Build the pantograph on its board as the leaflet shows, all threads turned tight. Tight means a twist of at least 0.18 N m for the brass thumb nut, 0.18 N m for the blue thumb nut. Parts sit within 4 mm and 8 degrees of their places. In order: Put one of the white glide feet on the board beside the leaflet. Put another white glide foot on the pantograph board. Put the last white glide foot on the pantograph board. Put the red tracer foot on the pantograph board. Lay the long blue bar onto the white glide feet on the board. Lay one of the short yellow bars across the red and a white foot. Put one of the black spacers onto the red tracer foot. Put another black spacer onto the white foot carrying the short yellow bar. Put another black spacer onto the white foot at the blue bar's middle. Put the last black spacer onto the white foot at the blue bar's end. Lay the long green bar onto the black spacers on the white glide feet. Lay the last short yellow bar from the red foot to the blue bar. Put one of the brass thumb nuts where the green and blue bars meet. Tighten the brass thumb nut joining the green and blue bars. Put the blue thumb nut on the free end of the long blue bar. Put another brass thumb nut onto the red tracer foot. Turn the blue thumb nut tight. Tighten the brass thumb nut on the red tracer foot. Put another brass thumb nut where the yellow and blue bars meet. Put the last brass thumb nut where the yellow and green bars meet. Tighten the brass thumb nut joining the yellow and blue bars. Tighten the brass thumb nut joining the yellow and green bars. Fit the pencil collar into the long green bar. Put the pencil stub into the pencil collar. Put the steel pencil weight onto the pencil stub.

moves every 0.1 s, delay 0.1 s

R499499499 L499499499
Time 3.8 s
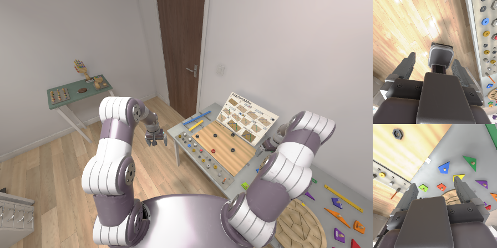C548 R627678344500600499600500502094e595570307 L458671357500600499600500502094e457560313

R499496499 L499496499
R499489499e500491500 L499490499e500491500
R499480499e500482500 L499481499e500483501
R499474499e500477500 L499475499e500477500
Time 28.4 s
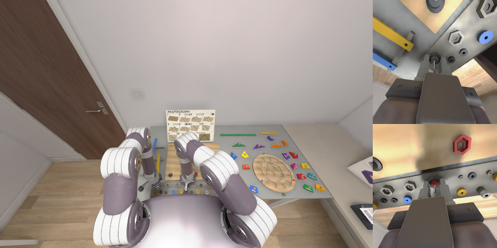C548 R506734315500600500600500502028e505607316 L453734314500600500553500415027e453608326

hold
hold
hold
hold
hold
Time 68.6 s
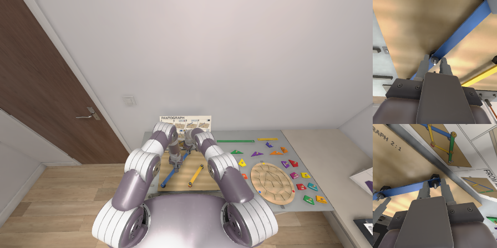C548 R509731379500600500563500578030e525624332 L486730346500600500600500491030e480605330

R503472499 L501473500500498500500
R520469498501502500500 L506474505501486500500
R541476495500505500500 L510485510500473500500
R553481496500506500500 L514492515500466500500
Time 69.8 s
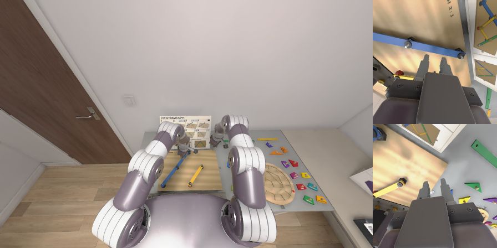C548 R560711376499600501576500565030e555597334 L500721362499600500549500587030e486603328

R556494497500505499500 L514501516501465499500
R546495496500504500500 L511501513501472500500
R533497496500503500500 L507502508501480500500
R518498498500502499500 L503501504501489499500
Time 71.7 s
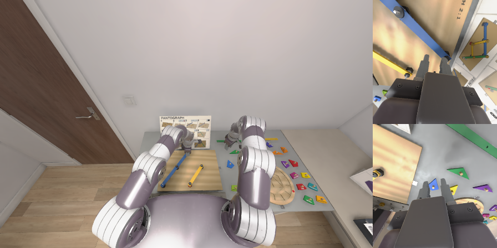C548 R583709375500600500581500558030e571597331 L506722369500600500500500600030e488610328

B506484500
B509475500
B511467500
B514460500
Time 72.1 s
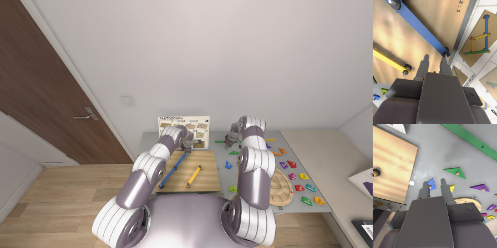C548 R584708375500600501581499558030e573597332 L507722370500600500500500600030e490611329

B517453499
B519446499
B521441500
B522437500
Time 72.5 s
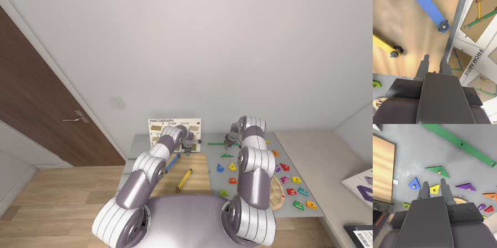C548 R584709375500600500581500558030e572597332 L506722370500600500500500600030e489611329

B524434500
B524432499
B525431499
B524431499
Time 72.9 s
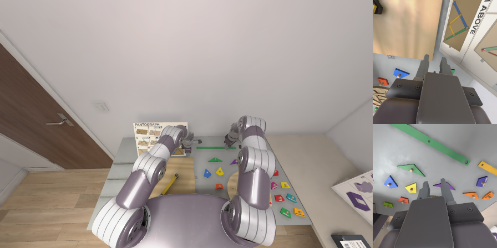C548 R583709375500600500581500558030e575597333 L506722370500600500500500600030e492610330

B524432500
B523435500
B522439500
B521442500
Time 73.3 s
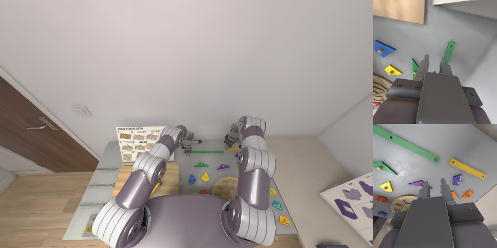C548 R583709375500600500581500558030e570597331 L506722369499600500500500600030e487610328

B519448500
B516454499
B514461499
B511468500
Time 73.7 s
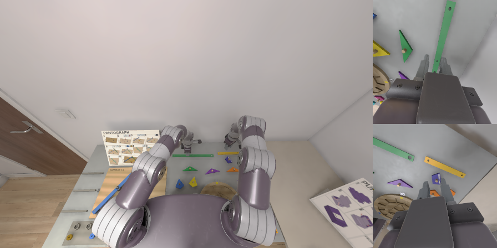C548 R582709375500600500581500558030e570597331 L505722369500600500500500600030e487610328

B508477500
B505485500
hold
hold
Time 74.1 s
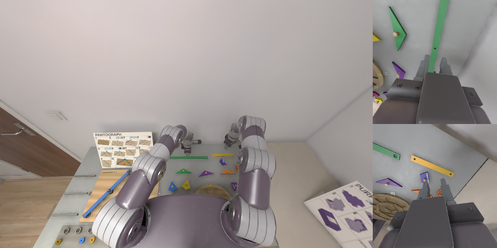C548 R582709375500600500581500558030e570597331 L505722369499600500500500600030e486610328

L498499498
hold
hold
hold
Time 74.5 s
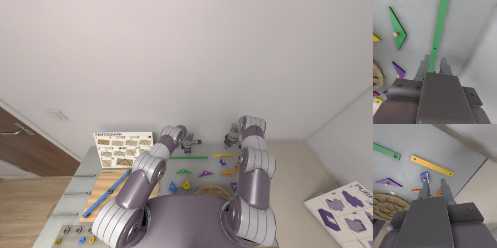C548 R583708375500600500581500558030e572597332 L506722369500600500500500600030e488610329

hold
hold
hold
L497518499
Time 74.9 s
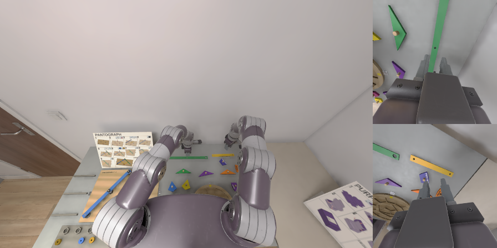C548 R583709375500600500581500558030e571597331 L506722369500600500500500600030e488610328

L495536500
L495538499
L498526500
L499520499
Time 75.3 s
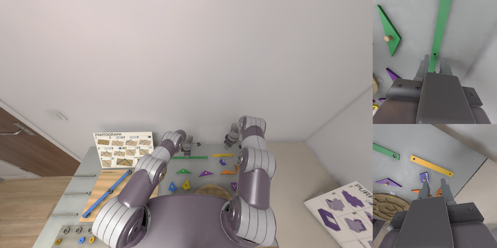C548 R583709375500600500581500558030e571597331 L505733369499600500500500600030e487622328

L499518498
L499512499
L499505499
L499501499
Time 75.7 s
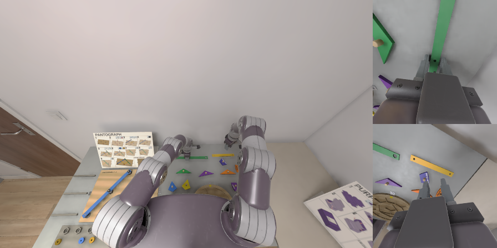C548 R583709375500600500581500558030e571597331 L505740369500600500500500600030e486630327

hold
hold
L500498499500499500470
hold
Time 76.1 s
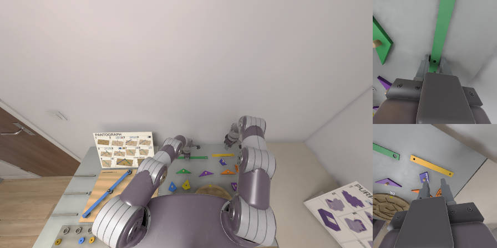C548 R583709375500600500581500558030e571597331 L505741369500600500500500600030e486631327

L499499499
hold
hold
hold
L499479499
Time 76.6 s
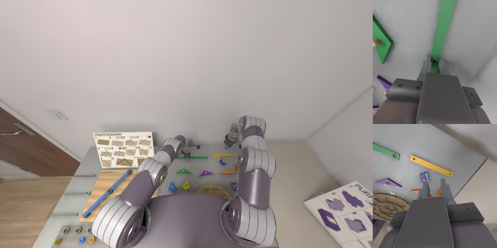C548 R583709375500600500581500558030e571597331 L505741369500600500499500600021e486631327

L499462496500501500500
L500464479500505500500
L499480457499510500500
L496489447499512500500
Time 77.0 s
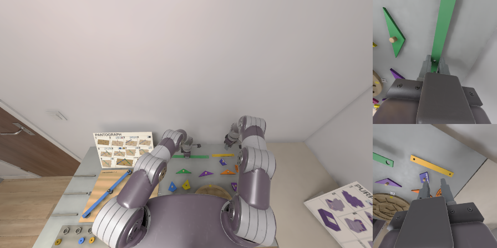C548 R583709375500600500581500558030e571597331 L505730364500600501504499600021e488617328

L491491446499512500500
L481493449499512500500
L472493454499512500500
L463494460499512500500
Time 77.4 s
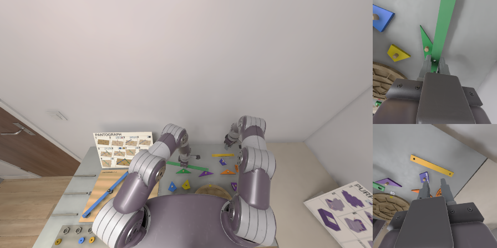C548 R583709375500600500581500558030e571597332 L500726343500600501521499598021e490603325

L457494466500512500500
L453493470500512501500
L452493473499512501500
L450493476499512501500
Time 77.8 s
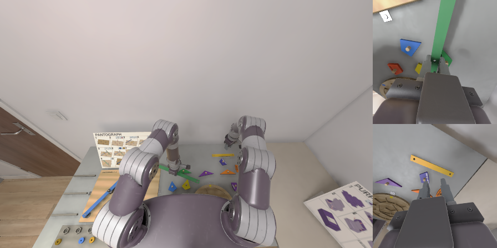C548 R583709375500600500581500558030e571597332 L483724330500600501538499593021e482597325

L449494477500512500500
L449495478500512501500
L448497479500512501500
L448498480500512501500
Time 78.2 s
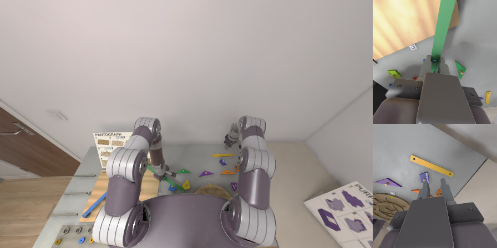C548 R583709375500600500581500558030e571597332 L462722321501600500553499585021e465595327

L448499479500512501500
L448500480500512501500
L448500479500512501500
L448500479500512502500
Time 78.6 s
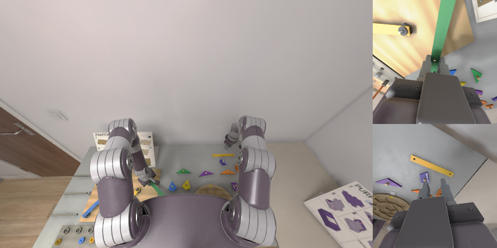C548 R583709375500600500581500558030e572597332 L442721313501600500567499574021e441595325

L450500480500511502500
L458501484500509501500
L470502489499507501500
L484502494499504501500
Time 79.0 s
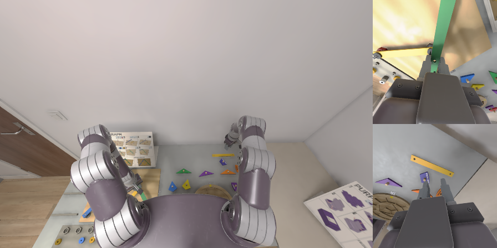C548 R584709375500600500581500558030e572597332 L424722306501600501577499563021e418595316

hold
hold
hold
hold
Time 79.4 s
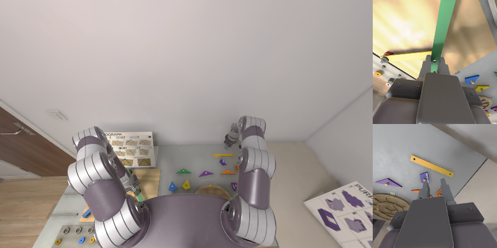C548 R583709375500600500581500558030e572597332 L421722305500600500579500562021e414596314

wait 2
Le497502508
Le497503508
L501500499
hold
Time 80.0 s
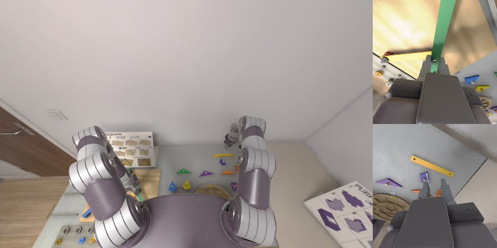C548 R583709375500600500581500558030e572597332 L421722305500600500579500562021e414596315

hold
L501502499
L502506499
L501510499
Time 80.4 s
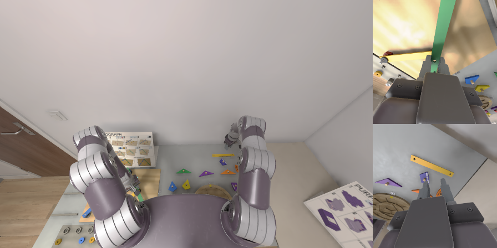C548 R583709375500600500581500558030e572597332 L421723305500600500579500562021e414597315

L501511499
L500507500
hold
hold
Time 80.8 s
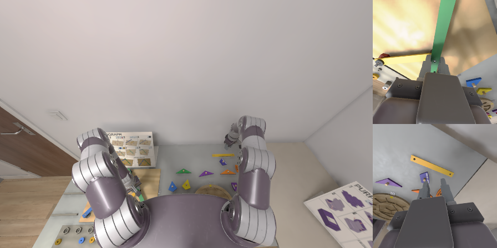C548 R584709375500600500581500558030e572597332 L422727305500600500579500562021e414601316

hold
L500502499
L500505499
L500505499
L500503499500500500511
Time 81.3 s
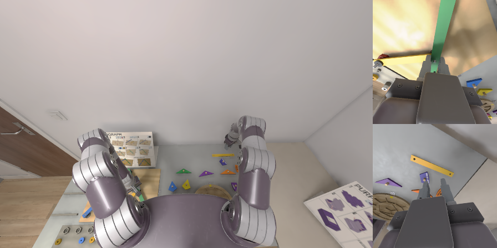C548 R583709375500600500581500558030e572597332 L422728305500600500579500562021e413602316

hold
hold
hold
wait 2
R501506499500491500500 L500487499
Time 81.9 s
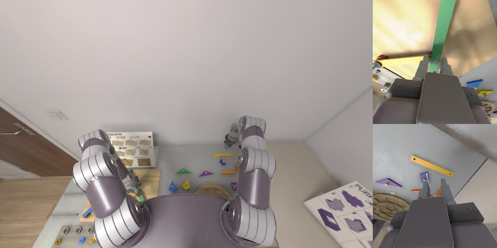C548 R583709375500600500581500558030e572597332 L422729305500600500579500562032e413603316

R502514500500481500500 L500473498500502500500
R503520500500474500500 L501462498500503500500
R503522500500470500500 L501459498500503500500
R503524501501468499500 L501464498500502500500
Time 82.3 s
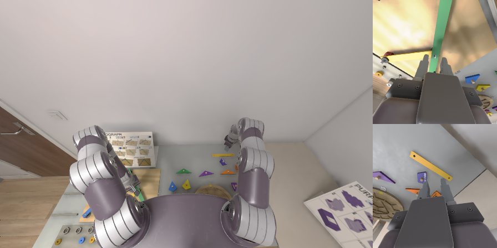C548 R584714375500600500566500575030e572602332 L422720305500600500580500560032e414594315

R502524501501467499500 L501473498500502500500
R502524501500467500500 L500486498
R502523501500469500500 L500495499
R502519500501474500500
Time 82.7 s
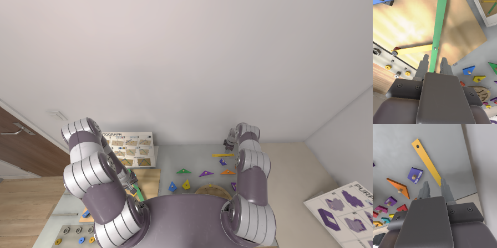C548 R585724376500600500525501597030e573613333 L422709305500600500582500558032e416582312

R501513499501481499500
R501506499501490499500
hold
hold
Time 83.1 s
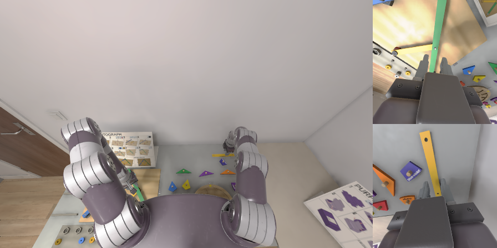C548 R586730376500600500496500600030e573620333 L422709305500600500582500558032e416582311

hold
L500499499
hold
hold
R501499499
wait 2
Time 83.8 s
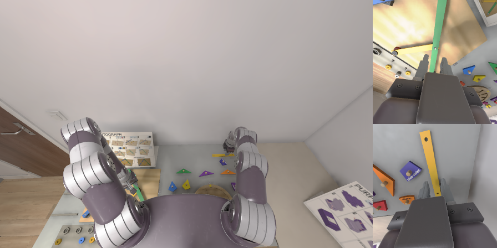C548 R586730376500600500496500600030e573619333 L422709305500600500582500558032e416582312

hold
R500509498
R500518498
R500523498
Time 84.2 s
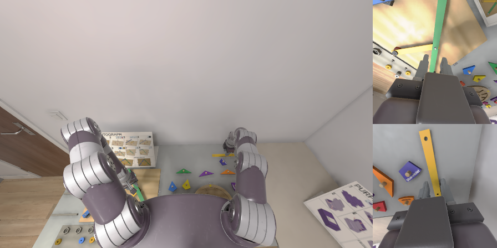C548 R586733376500600500496500600030e573621333 L422709305500600500582500558032e416582312

R500521499
R499514499
R500506500
R500501499
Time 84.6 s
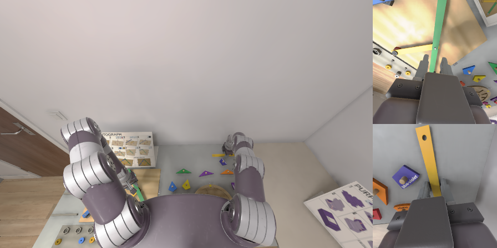C548 R586741376500600500496500600030e573631331 L422709305500600500582500558032e416582311

hold
hold
R500499499500500501470
hold
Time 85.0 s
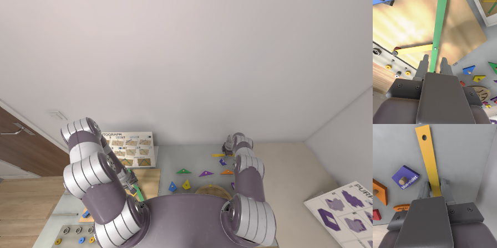C548 R586741376500600500496500600030e573631331 L422709305500600500582500558032e416582312

R500499499500500500500
R500499499
hold
hold
R500479499
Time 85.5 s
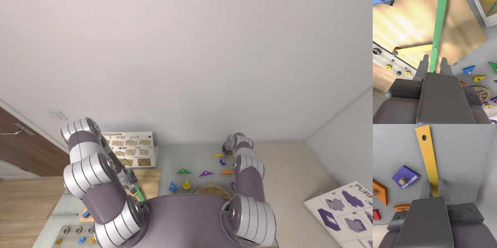C548 R586741376500600500496500600021e573631331 L422709305500600500582500558032e416582312

R497462497500501500500
R481463490500506500500
R463479480499511500500
R453488476499513500500
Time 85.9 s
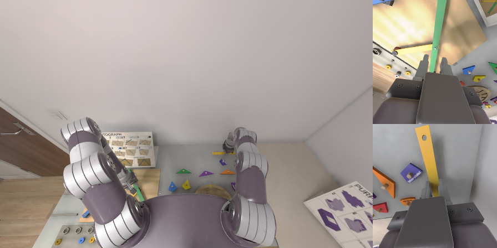C548 R583730375500600501500499600021e571617333 L422709305500600500582500558032e416582311

R451491475499513501500
R450492474500514501500
R450492474500514501500
R451492474499514501500
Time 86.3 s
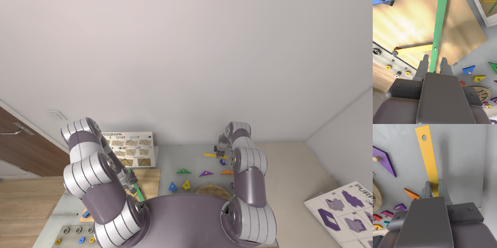C548 R564726365501600501519499598021e560606334 L422709305500600500582500558032e417582312

R451493474499514501500
R450494474500514501500
R450494475500514501500
R450495475500514501500
